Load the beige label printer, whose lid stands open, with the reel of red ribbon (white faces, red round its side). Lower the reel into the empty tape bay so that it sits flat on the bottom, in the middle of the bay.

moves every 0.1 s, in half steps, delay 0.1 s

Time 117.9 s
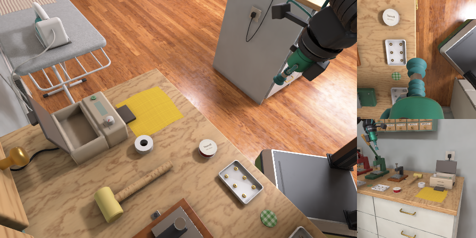C554 R558577335484597518563496577040e589538333

hold
R494510500497500506500
R485524498489498515500
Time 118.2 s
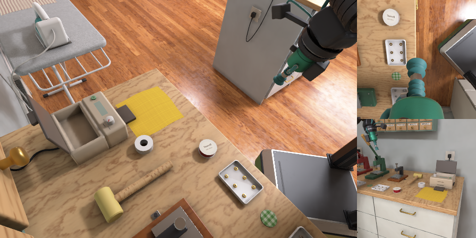C554 R558577335483597518563497577040e589538333

R478538496483496523500
R473548497480494529500
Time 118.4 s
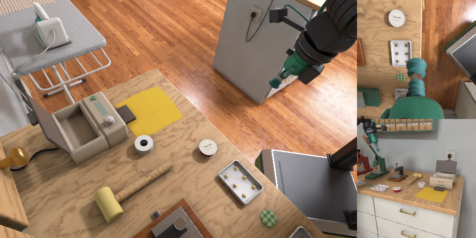C554 R556580335477596513563504578040e590540334

R469552496479494530500
R466558496477494531500
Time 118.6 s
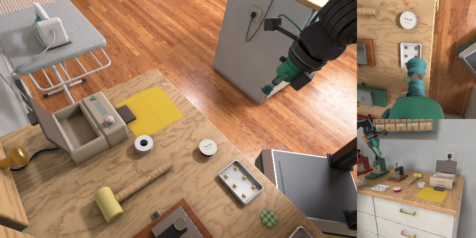C554 R553586335466594506560517578040e592545337

R462566494479496530500
R456580494482496530500
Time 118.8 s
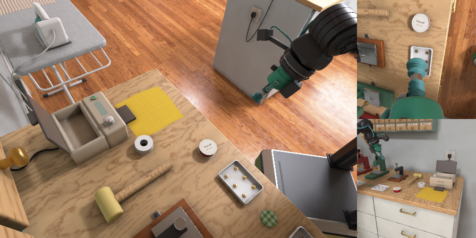C554 R549592334456590497556530578040e594552340

R451590493489496515500
R449596495497498494500
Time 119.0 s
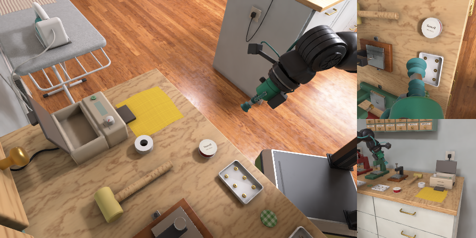C554 R544601333448585491551539576040e594561342

R454590493503500476500
R465578494506500465500
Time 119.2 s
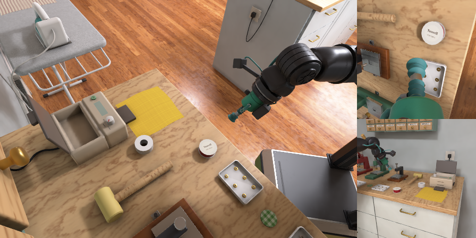C554 R539611333452587491553537576040e589569342

R472566496506500462500
R478558496508500461500
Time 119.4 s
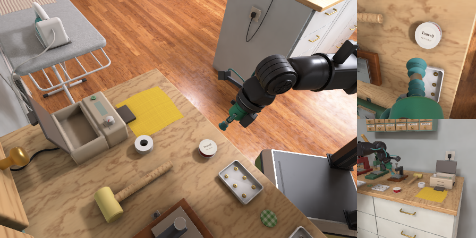C554 R536619332464593493557528577040e580574340

R482554498507500464500
R485550498506498465500
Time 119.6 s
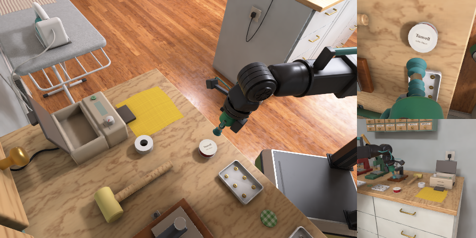C554 R533625332478597496560517578040e571578339

R489546499506498468500
R492538500506500473500
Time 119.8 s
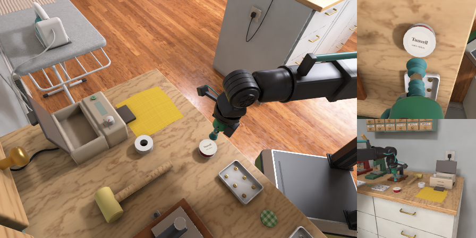C554 R532631332490599498561508579040e563581337

R496526498504500483500
hold
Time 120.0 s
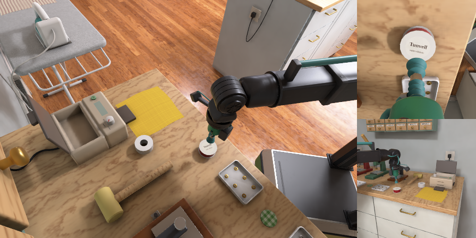C554 R531634331499600500562501578040e557585336

hold
hold
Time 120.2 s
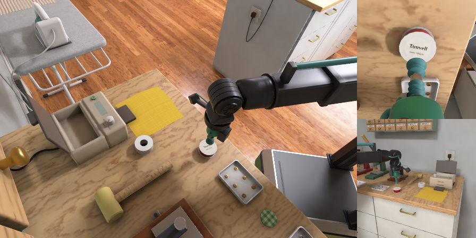C554 R531635331500600500562500579040e555586336

hold
R504518502500500500460
R511536503
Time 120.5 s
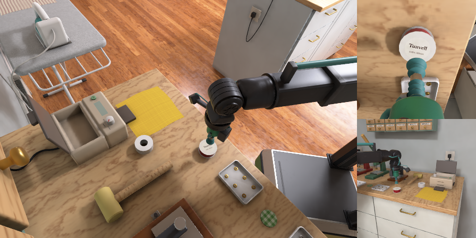C554 R531635331500600500562500579040e556586336

R510542502
R506536500
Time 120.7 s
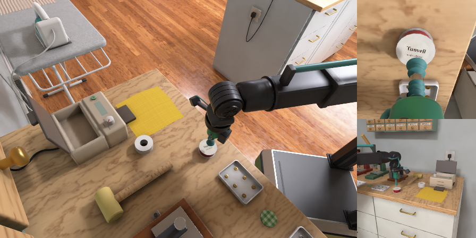C554 R532639332500600500562500579040e556589336

R503528500
R500520500
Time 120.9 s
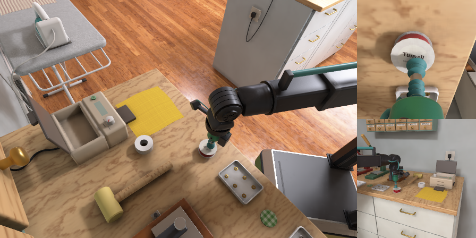C554 R533643332500600500562500579000e557592336

R500510500
hold
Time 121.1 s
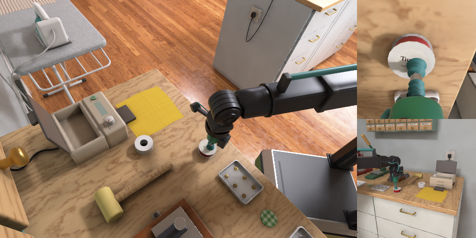C554 R533645332500600500562500579000e557594336

hold
R500490500
R499470501
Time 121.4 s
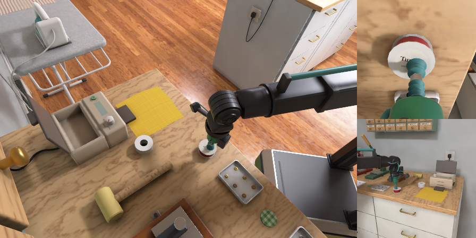C554 R533645332500600500562500579000e557594336

R496446501498500504500
R493432501498500510500
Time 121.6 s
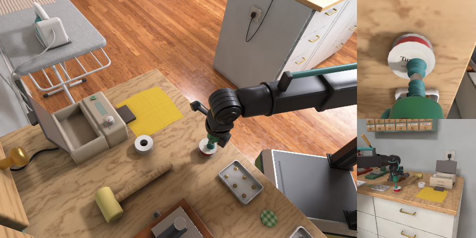C554 R533642332500600500562500579000e557592336

R490440501498500515500
R487454501498500518500
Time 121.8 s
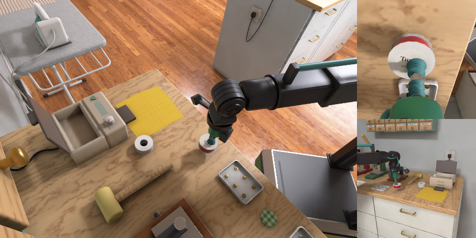C554 R532635332497600499562503579000e558586337

R492476500498500513500
hold
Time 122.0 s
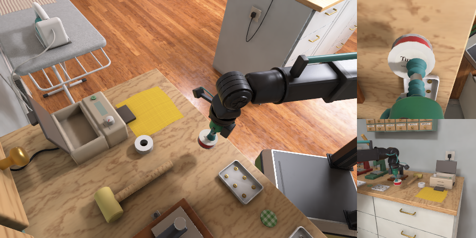C554 R531630332490599498561507579000e560582337

hold
hold
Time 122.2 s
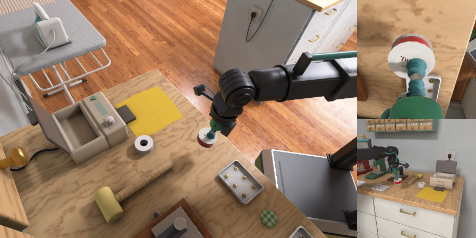C554 R530629332488599498561509579000e561581337

R484482503498500510500
R467462503496500520500
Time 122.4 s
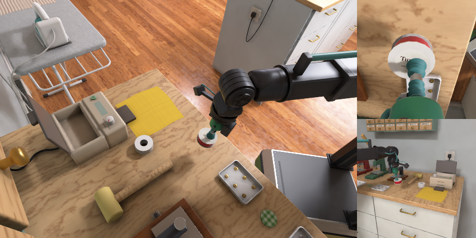C554 R530629332487599498561510579000e561581337

R455448503496500528500
R445444504496500534500
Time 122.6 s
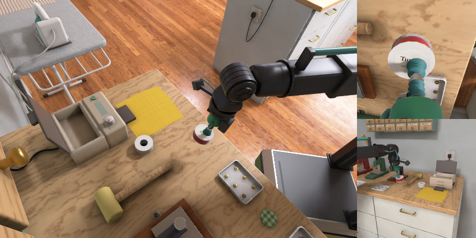C554 R526624332479598496560516578000e561578338

R436448507495500537500
R426454508494500538500
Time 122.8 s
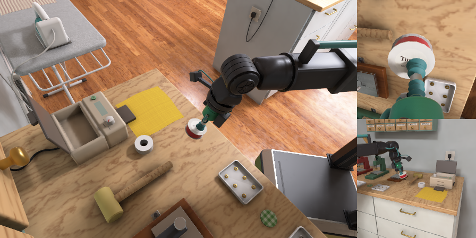C554 R520618333467594495557525578000e560574339

R413464508495502537500
R405474508496502531500
